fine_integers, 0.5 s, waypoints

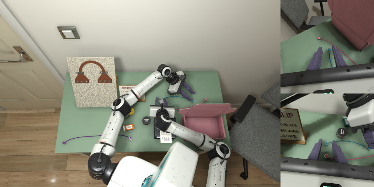R 515 138 53, 66 26 -70, 37 -93 0, 37. L 618 -16 53, 2 -74 -67, -100 -3 0, 37. Base. Camera 87 71 1165, 34 16 -92, 43 -90 0
51536,13820,5278,-27236,-5232,-11408,3718,61794,-1619,5286,17500,-17090,7834,3689,0,0,0

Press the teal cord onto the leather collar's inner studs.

51800,13730,5077,-27271,-5182,-11367,3718,61907,-1690,5057,17553,-17124,7845,3689,6,-1,9
